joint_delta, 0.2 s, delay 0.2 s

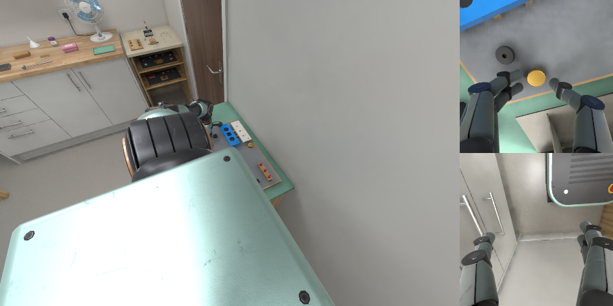R joints -6 2 32 0 -24 -88, 184 -266 628, 3 -4 -100, 2 100 -4, 126, tips 0 -75 146, 12 74 147, -12 74 147. L joints -9 57 45 72 -61 26, 254 710 904, 0 0 -100, -37 -93 0, 40, tips 0 29 145, 12 -28 147, -12 -28 147. Torso joints 930. Base. Head 65 54. Camera 83 68 1682, 25 53 -81, 90 -43 0

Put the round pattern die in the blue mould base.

L525477471470511489501t500500500i500500500m500500500 B500500500
